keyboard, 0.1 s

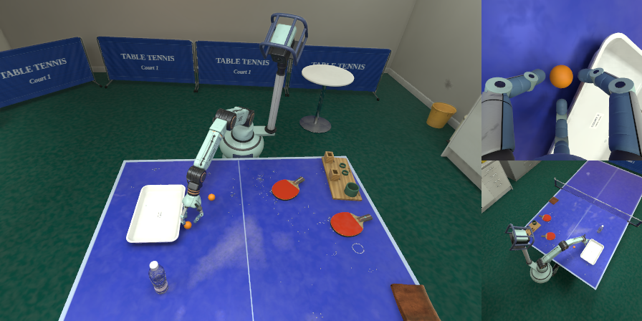R -233 1128 850, -19 91 -37, -98 -19 3, 53, tips 0 -35 146, 30 17 147, -30 17 146. Base. Camera 1178, 2 65 76, 100 -3 0

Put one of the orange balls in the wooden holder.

> a2 f7 s2
